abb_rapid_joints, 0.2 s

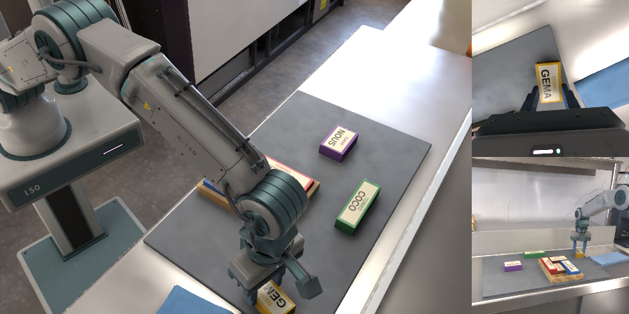R joints -14 52 -1 65 0 64 14, 694 147 43, 0 -2 -100, -2 -100 2, 44. Torso joints 543. Camera 911 -83 680, -54 44 -72, 64 77 -1
MoveAbsJ [-13.9,51.7,-1.1,64.9,0.0,63.7,14.3], vmax, fine, tool0;
g_MoveTo 44.0;
Set_torso [542.7];

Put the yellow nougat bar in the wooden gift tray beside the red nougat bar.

MoveAbsJ [-14.3,48.1,0.2,67.8,-1.1,64.3,10.2], vmax, fine, tool0;
g_MoveTo 34.1;
